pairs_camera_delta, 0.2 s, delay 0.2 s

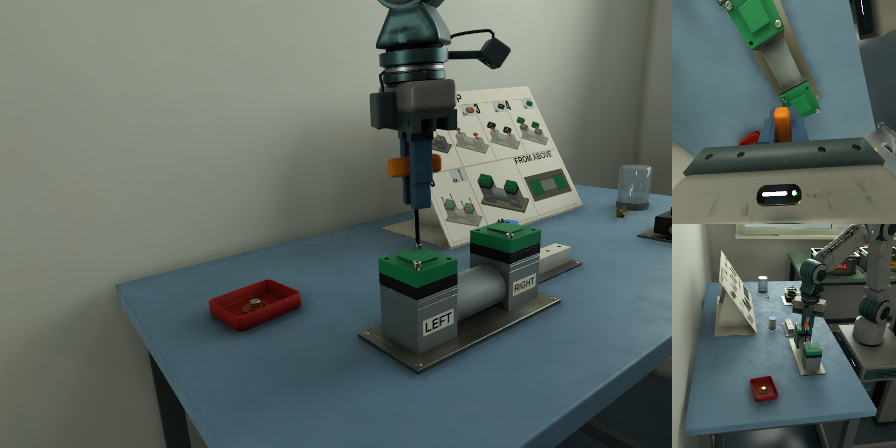R 90 -32 524, 7 96 27, 19 25 -95, 15. Base. Camera 275, -6 -96 -26

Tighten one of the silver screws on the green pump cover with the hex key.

position x=+0 y=-3 z=-1 rotation rx=-3.6 ry=-46.3 rz=-13.2 grip=-15 | base forward=+0 left=+0 turn_left=+0.0
